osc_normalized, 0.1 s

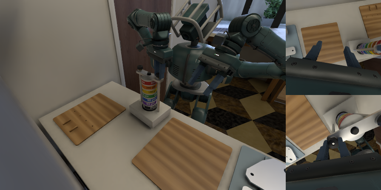R 411 -55 288, 0 0 -100, -50 -87 0, 27. L 492 128 321, 47 -34 -81, -59 -81 0, 63. Base. Camera 914 168 573, -69 -43 -59, -50 86 -4

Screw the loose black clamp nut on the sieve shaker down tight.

[0.000, -0.001, -0.002, -0.002, -0.002, -0.304, 0.71, 0.000, 0.000, 0.000, 0.000, 0.000, 0.000, -0.15, 0.000, 0.000, 0.000]
